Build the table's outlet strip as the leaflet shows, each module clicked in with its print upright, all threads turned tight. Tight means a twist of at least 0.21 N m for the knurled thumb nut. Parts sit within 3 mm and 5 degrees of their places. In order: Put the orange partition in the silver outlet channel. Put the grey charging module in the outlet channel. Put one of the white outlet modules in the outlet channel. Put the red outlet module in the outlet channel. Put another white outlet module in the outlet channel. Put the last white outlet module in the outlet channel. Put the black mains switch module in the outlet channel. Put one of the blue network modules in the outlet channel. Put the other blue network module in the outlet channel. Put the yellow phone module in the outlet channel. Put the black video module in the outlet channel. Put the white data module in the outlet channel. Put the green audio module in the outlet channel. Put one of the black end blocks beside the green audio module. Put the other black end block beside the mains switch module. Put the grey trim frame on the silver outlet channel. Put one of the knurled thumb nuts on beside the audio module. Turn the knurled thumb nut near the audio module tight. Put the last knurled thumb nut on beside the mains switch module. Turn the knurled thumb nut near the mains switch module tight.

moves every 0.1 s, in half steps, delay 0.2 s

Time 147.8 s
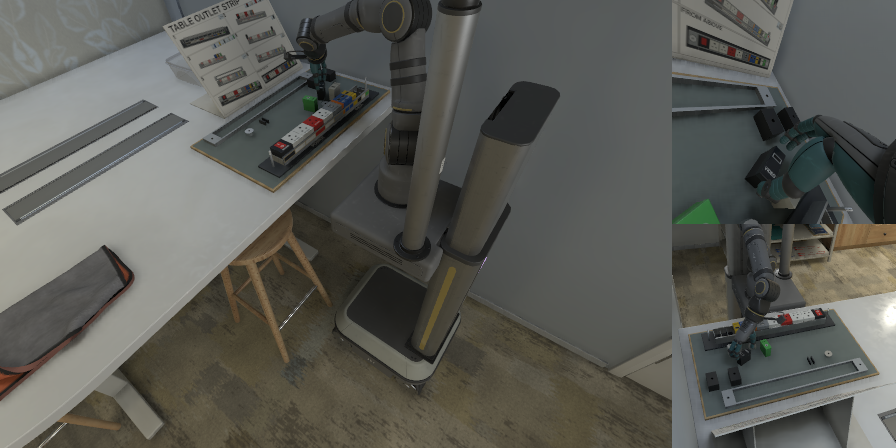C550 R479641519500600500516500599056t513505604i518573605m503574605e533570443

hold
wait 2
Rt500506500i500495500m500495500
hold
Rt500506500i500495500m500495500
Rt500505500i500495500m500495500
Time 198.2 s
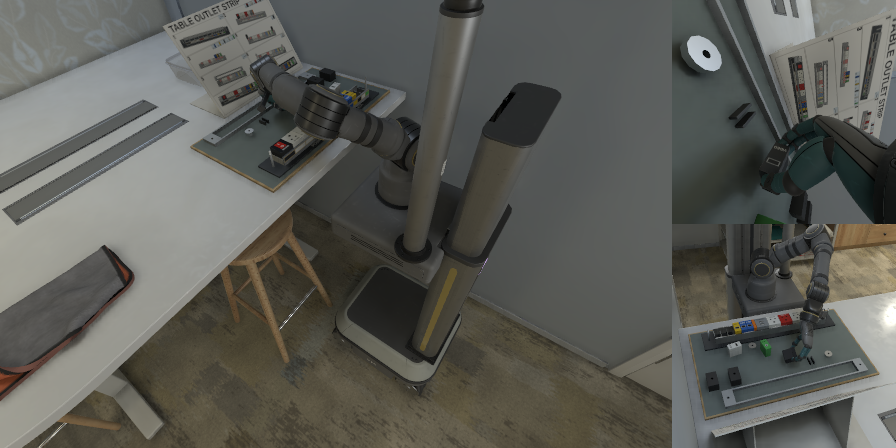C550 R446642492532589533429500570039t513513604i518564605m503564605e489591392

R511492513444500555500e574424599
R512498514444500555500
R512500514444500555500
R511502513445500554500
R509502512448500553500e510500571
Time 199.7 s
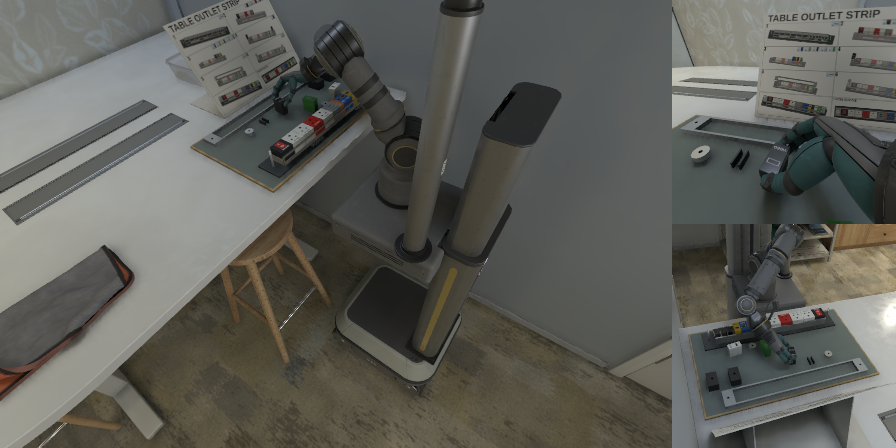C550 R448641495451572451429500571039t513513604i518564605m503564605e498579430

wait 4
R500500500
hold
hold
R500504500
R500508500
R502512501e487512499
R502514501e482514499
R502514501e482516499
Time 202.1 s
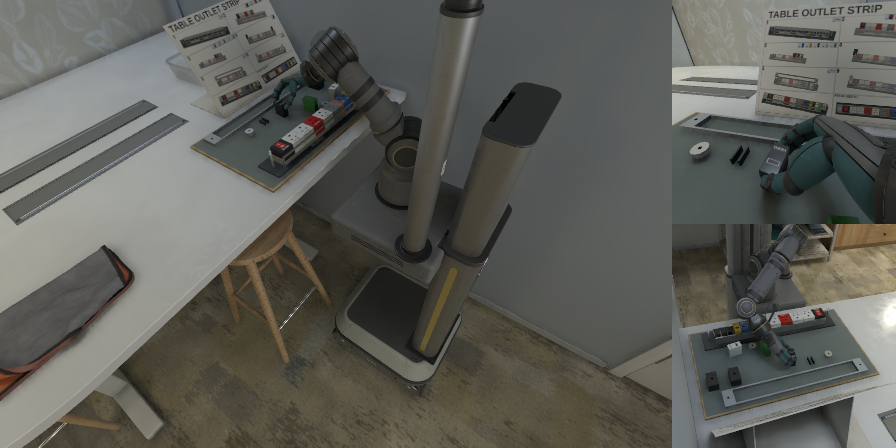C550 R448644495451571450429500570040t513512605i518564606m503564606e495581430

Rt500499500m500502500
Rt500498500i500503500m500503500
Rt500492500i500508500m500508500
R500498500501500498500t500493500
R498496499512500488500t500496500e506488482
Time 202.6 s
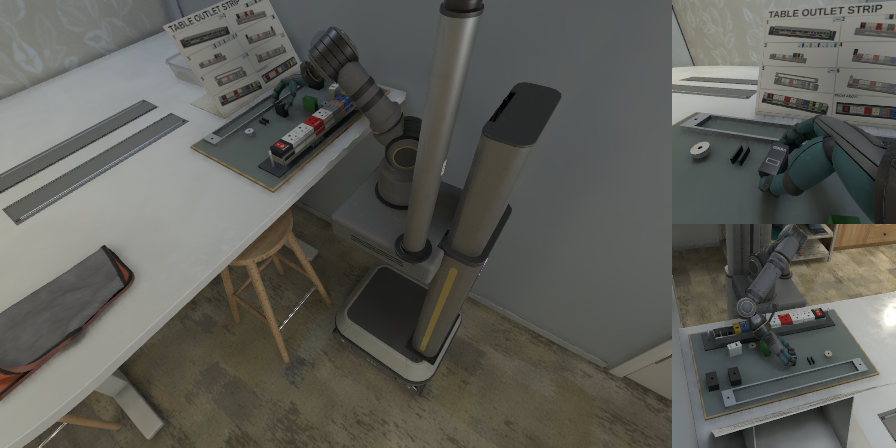C550 R448644495451572450429500570046t513509605i518568606m503568606e495581430

R497494498523500476500
R496492495534500466500
R496492495538500462500
R496494495538500462500i499500500
R493494496538500462500
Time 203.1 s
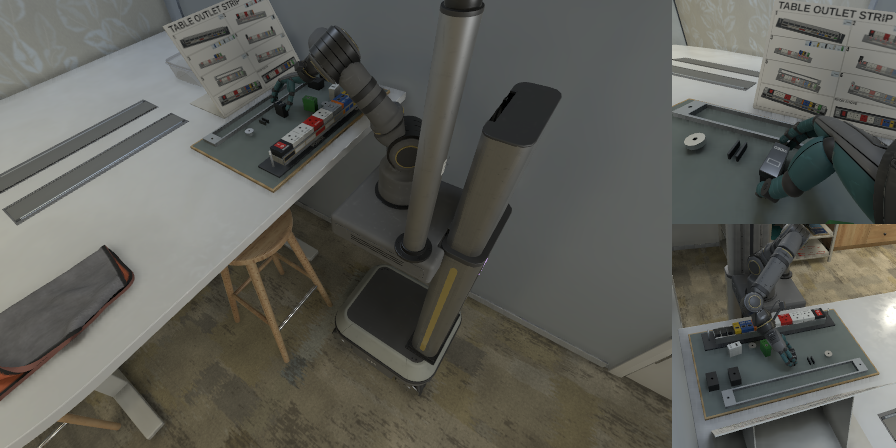C550 R448643495461583460429500571058t513504605i518574606m503574606e496579425

R493496496538500462500
R493494496538500462500
R493496496538500462500
R495496497536502463500
R495496497525502473500
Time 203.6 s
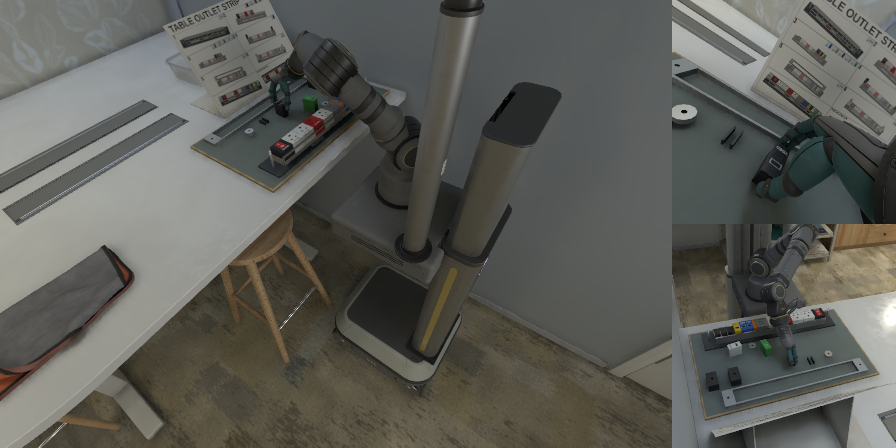C550 R447643494486598486429500571058t513504605i517575606m503574606e494580412

hold
R500498500505500496500
hold
hold
hold
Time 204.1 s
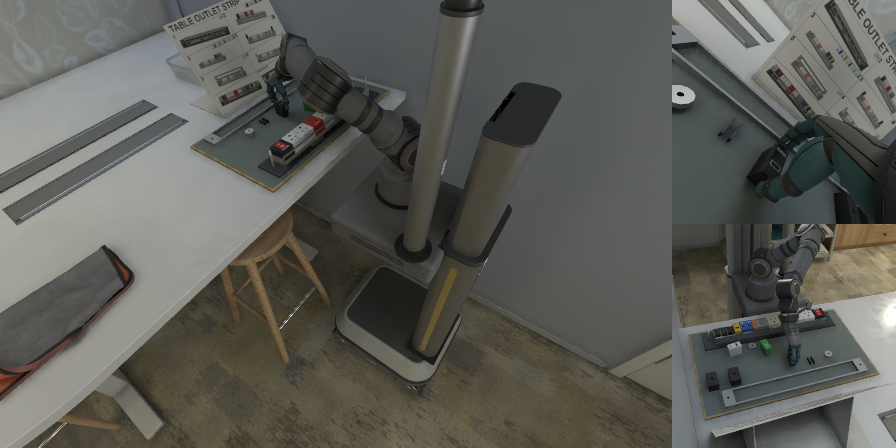C550 R447642494500600500430500571058t513504605i517575606m503574606e490584404

hold
hold
R501500503
R502500504
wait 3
R498500499500498500500
R498500496500496500500
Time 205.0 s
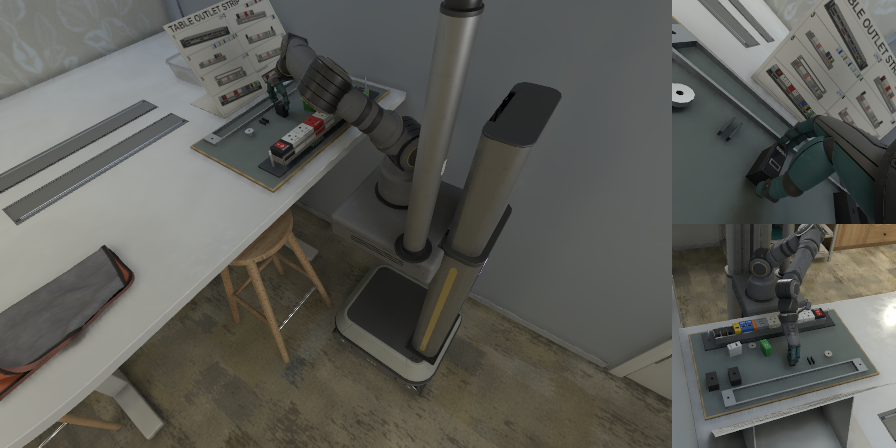C550 R447642495500600500430500571058t513504605i517575606m503574606e491584404

hold
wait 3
Rt500504500i500497500m500495500
hold
Rm500495500
Rt499504500i500497500m500495500
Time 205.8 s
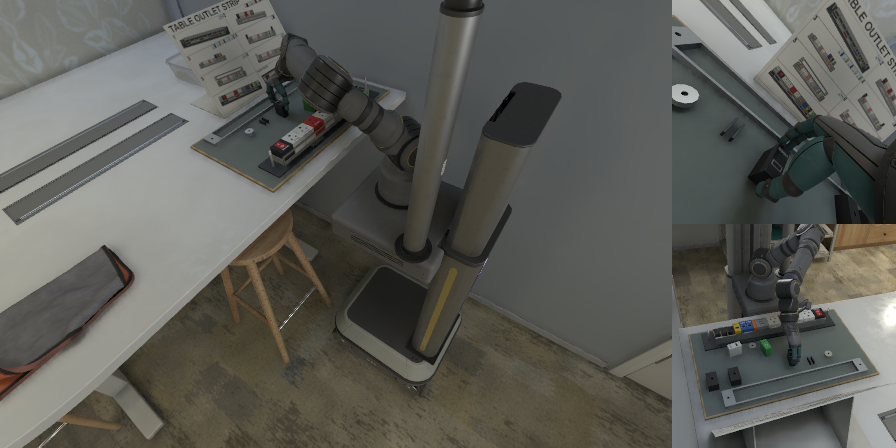C550 R447642494500600500428500570057t513504605i517574606m503573606e491584404

Rt499504500m500494500
Ri500497500m500494500
Rt500504500i500497500m500494500
Rt500499500i500496500m500499500
Ri500496500m500500499
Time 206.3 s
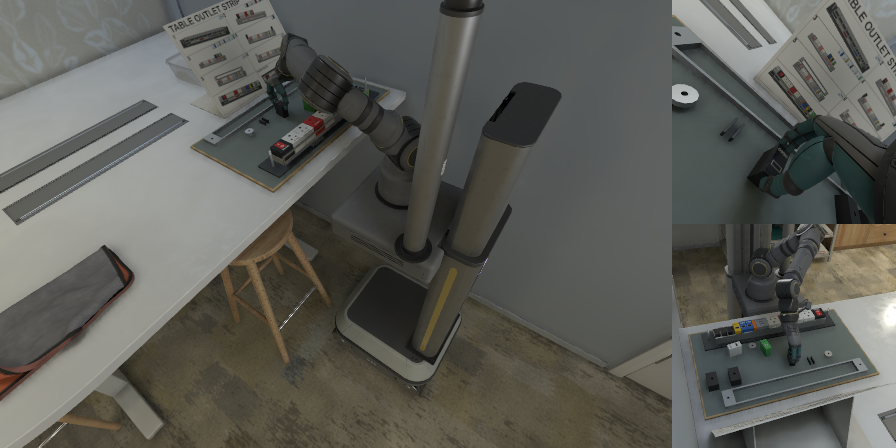C550 R447642494500600500428500570045t513510605i517570606m503565606e491584404

Ri500495500
Ri500494499
Ri500494500
Rt500504500i500497500m500499500
Rt501512499i500495499m500497499
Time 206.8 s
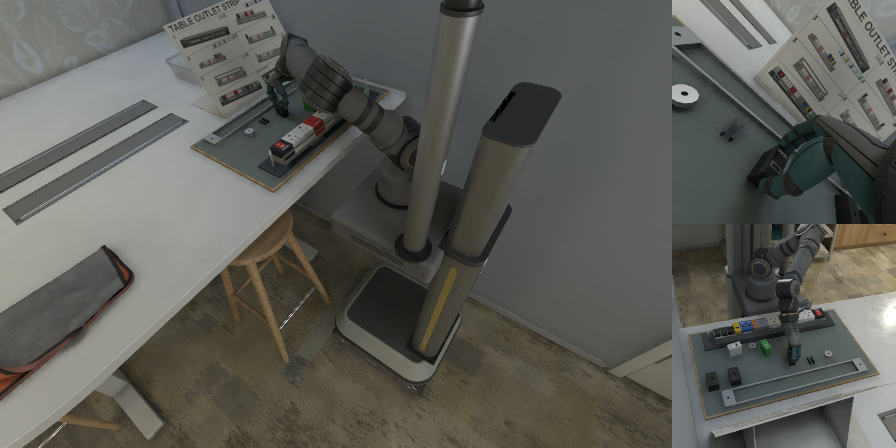C550 R447642494500600500428500570044t512508605i517564606m503565605e491584404

Rt501518498i500491498m500495499
Rt501518498i500489498m500495499
R502490501t501518497i500487497m500493499
R502474501
R501446503
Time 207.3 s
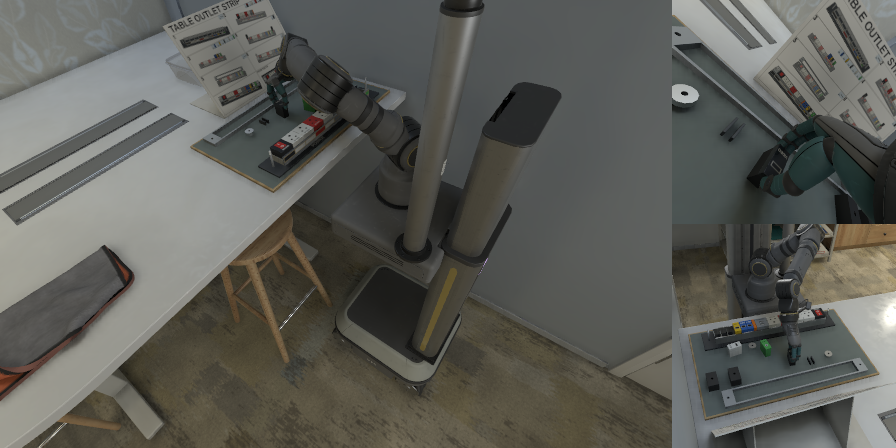C550 R447642494500600500428500570040t512510605i518563606m503564605e491584404

R501420503e506496497
R505416503500510500500
R517432503500526500500
R532460505498548499500
R549480510498570499500
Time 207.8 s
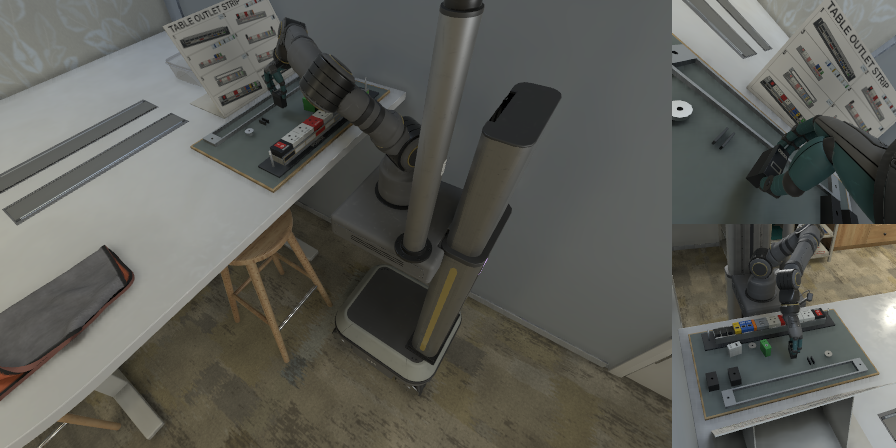C550 R447631494500600500429500571040t512510604i518562605m503563605e492583403

R562494513500588500500e457564463
R568498514500598500500e449578472
R569500513501600498500e448582486
R571500514501602498500e450578506
R571500514501602498500e463556520
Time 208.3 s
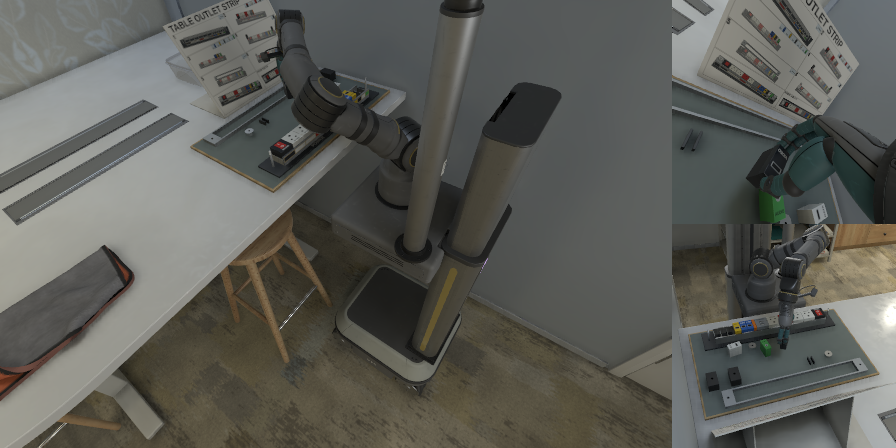C550 R457626496500600499470500596040t512510604i518562605m503563605e486592397

R573500515501602498500e476532530
R573500515501602498500e483516541
R573500515498602499500e488502551
R571500514500602500500e486506564
R571500514500602500500e492496569
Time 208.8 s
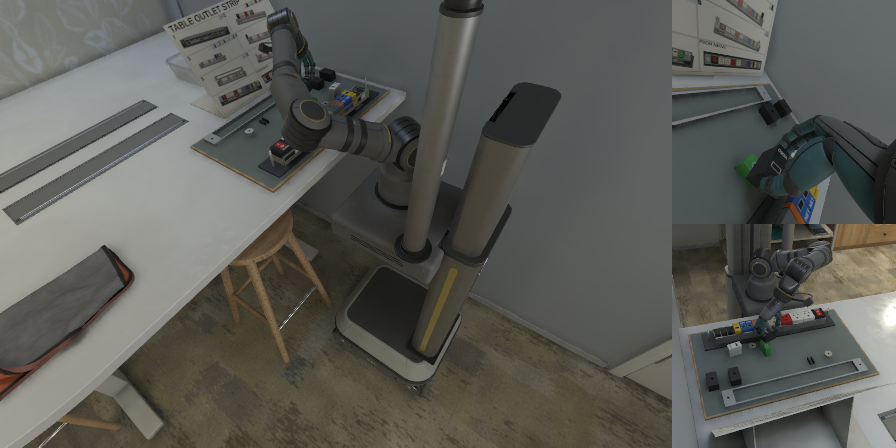C550 R471626498500600500542500591040t512510604i518562605m503563605e479603400

R571500514501602498500e496494579
R571500514499602497500e504486584
R571500514498602499500e512480590
R571498514500602500500e517482593
R571498514500602500500t502518497e526478594
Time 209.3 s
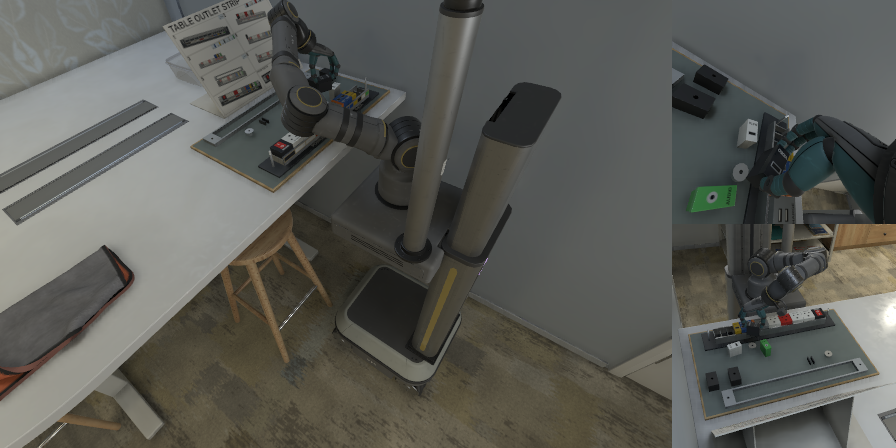C550 R486626501500600500592500539040t512510604i518562605m503563605e477602414

R571500514501602498500e534480596
R566500513500594500500e540478591
R560502512500584500500e548468577
R546504508500564500500e549460554
R529510506500540500500e537468531
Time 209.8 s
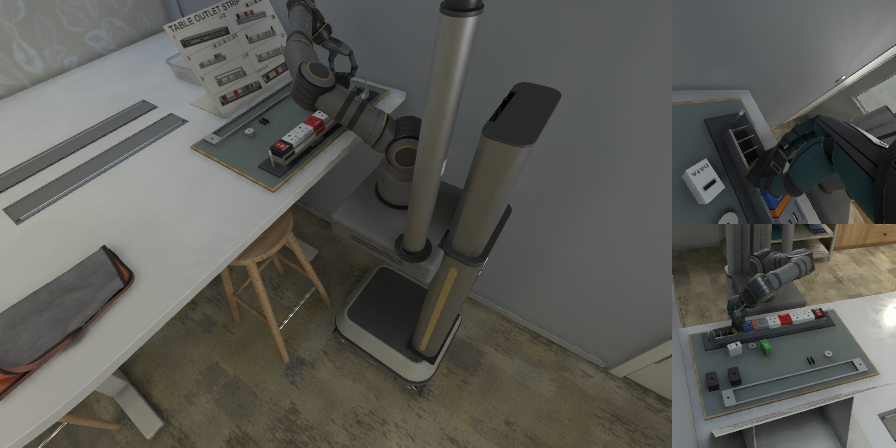C550 R500627503500600500594500467040t513510604i518562605m503563605e483598433

R515512502500520500500
R504508500
hold
hold
hold
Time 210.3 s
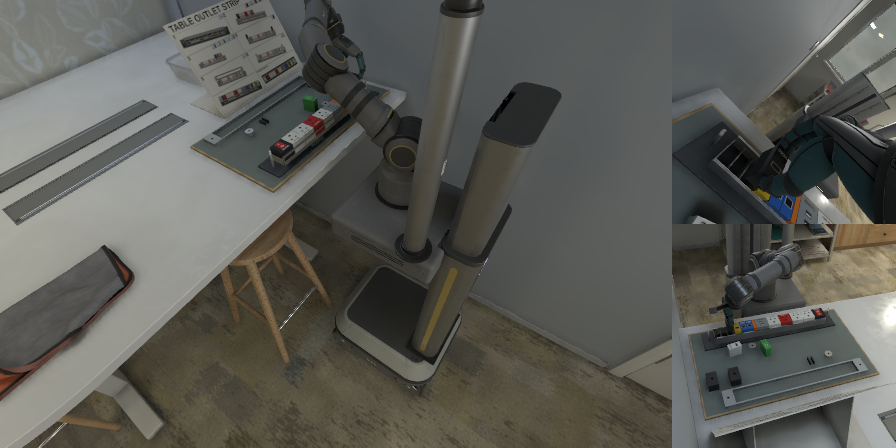C550 R507628504500600500580500440040t513510604i518562605m503563605e489593441

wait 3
R500500500497500501500
R504500498496498502500
R505502496495498504500
R504506498
R501510498
R500512500
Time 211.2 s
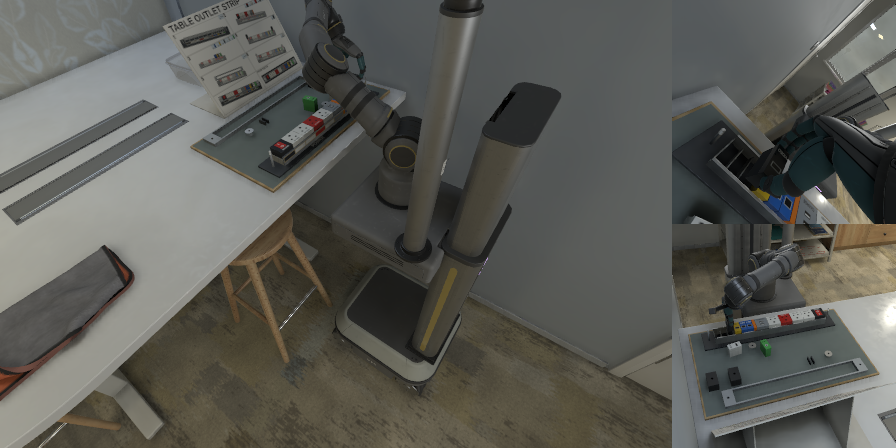C550 R507628504499600498581500441040t513510604i518562605m503563605e489593441

R500514500
R500514500
R500514500
R500514500
R500512500
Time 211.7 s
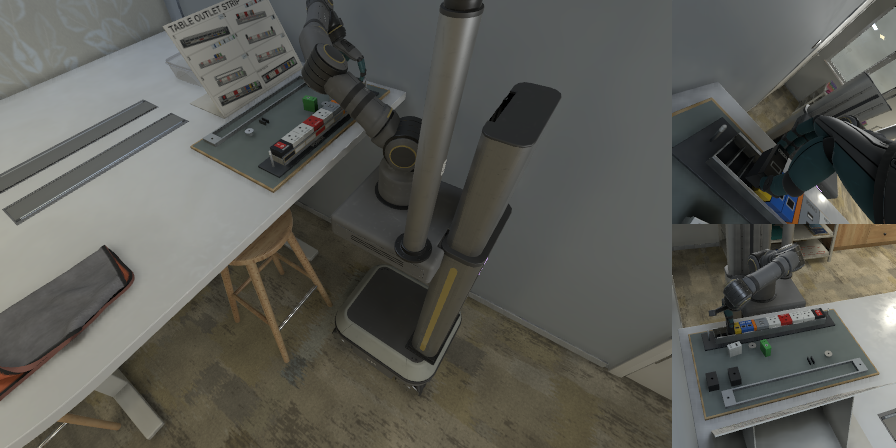C550 R507631504498600498581500441040t513510604i518562605m503563605e489593440

R499512502
R499512502
R500514500
R500514500
R500514500
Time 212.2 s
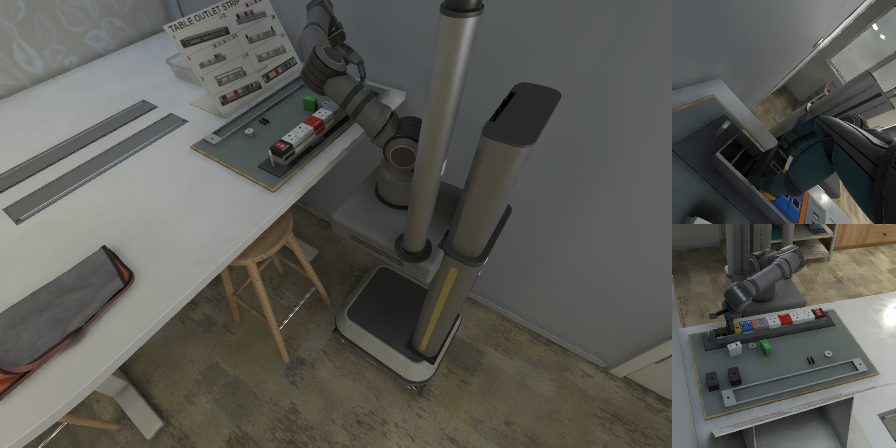C550 R507634504498600498581500441040t513510604i518562605m503563605e488594440

R499512502
hold
hold
Ri499488498m501493498
hold
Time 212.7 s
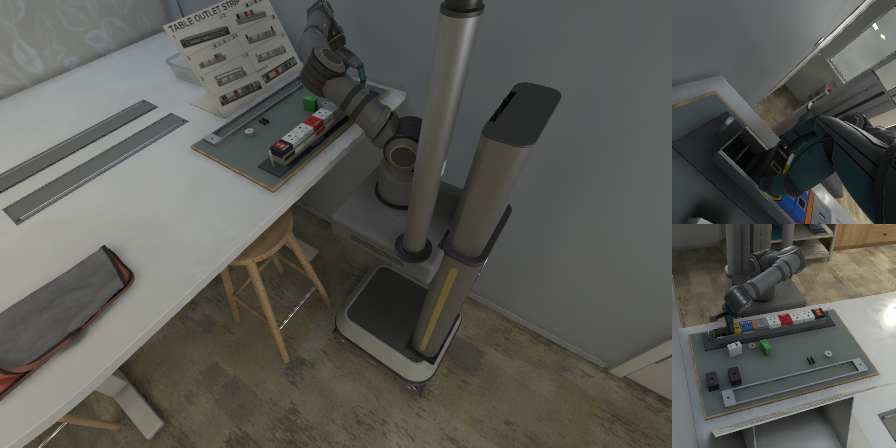C550 R507636503498600498581500441040t513510604i518562605m503563605e487595440

hold
R502512501t502528494i499482495m500490497
R502522501t503538488i499475491m500487495
R500528500
R499530502t504540487i500475492m501486496
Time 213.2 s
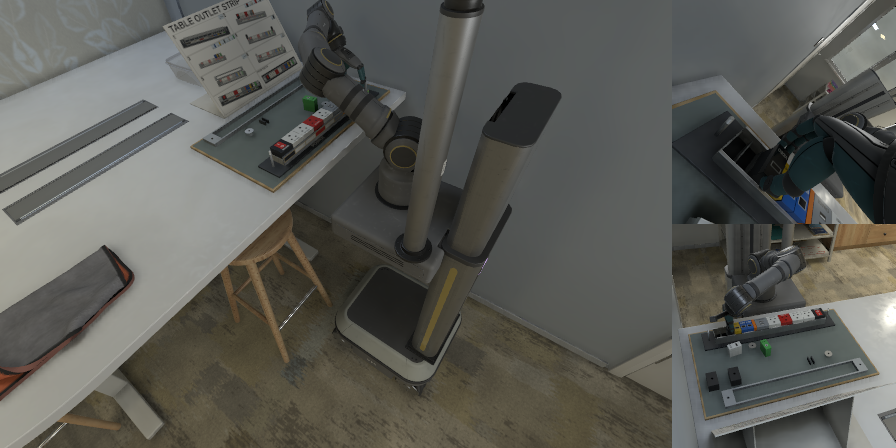C550 R507637504498600498581500441040t513510604i517562606m504562605e487595440

R499528502
R499522502
hold
hold
hold
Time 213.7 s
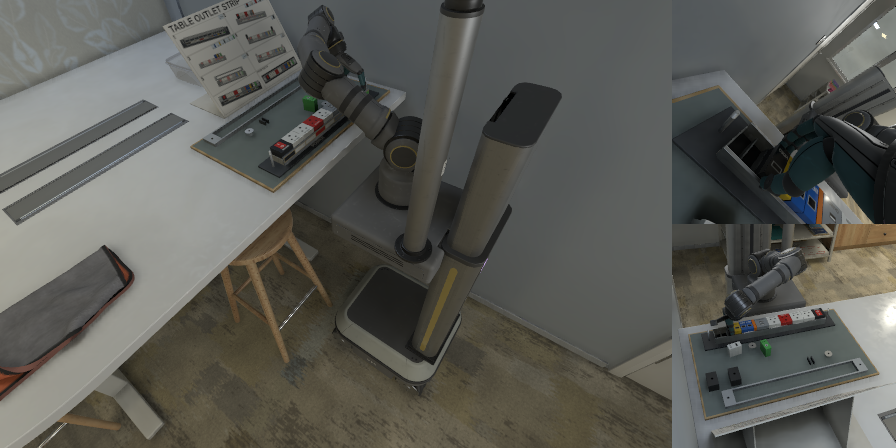C550 R507641503498600498581500441039t513511604i516562605m504562605e486596440

R499506502t501521496i500487497m500493498
R499502502t500500499i500499500m500499500
R499500502t500499500i500501500m500501500
R499496502t500499500i500502500m500502500
R499484502t500499500i500502500m500502500
R501466503500498500500t500498500i500502500m500502500
R501446503501494498500t500495500i500508500m500508500
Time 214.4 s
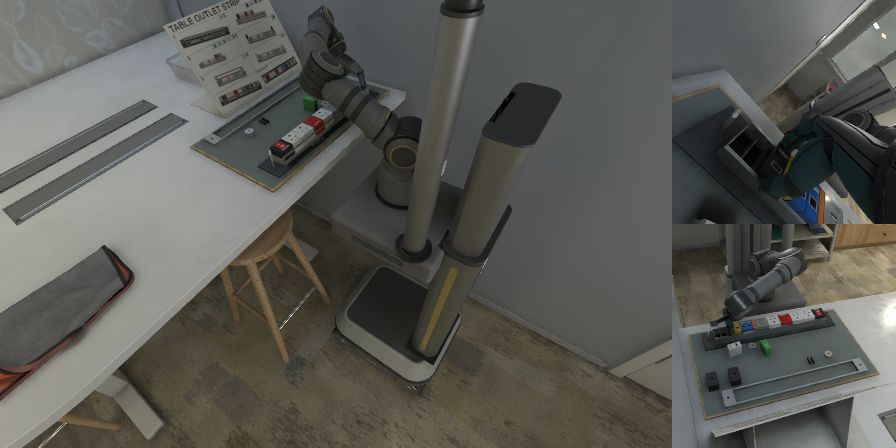C550 R507641503498600498581500441043t513508604i516564605m504564605e486596440

R499436502501486498500i501509500m500509500
R497448501503468499500t500497500i501507500m500507500e508470475
R495468501502448501500t500499500
R494488503502428501500t500501500
R491498507503416499500
